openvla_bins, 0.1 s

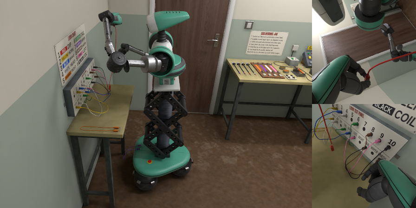R -331 -273 1961, 8 96 26, -90 18 -39, 10, tips 15 29 124, 15 64 126, 6 44 74, -10 40 66, -22 39 59. L -299 -563 1655, -43 -9 90, -89 21 -40, 0, tips 17 -37 124, 16 -59 127, 6 -45 63, -10 -43 56, -22 -42 51. Base. Camera 1768, 4 -85 -52

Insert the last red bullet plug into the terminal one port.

128 134 125 117 137 130 26 128 128 128 128 128 128 128 128 128 128 128 128 128 128 128 128 128 128 128 128 128 0 128 128 128 128 128 128 128 128 128 128 128 128 128 128 128 128 128 128
